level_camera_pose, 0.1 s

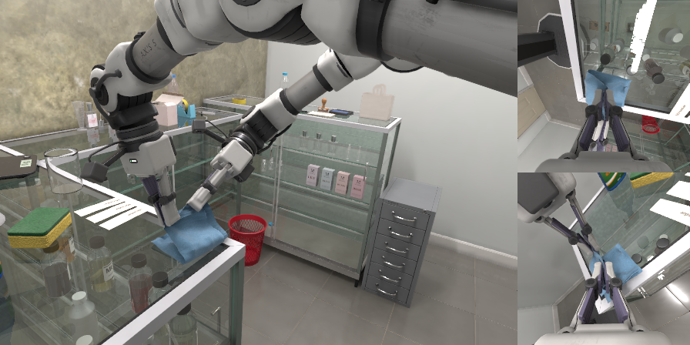R -101 273 544, -51 56 -65, -39 53 75, 3. L -140 272 489, 26 97 -1, -82 23 52, 2. Camera 1346, 2 36 93, 100 -5 0
R475568386449556435461553575003 L465568372526597499418523552002

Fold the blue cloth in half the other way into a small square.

R474569386448556435463553576006 L465568372526597500418522552000
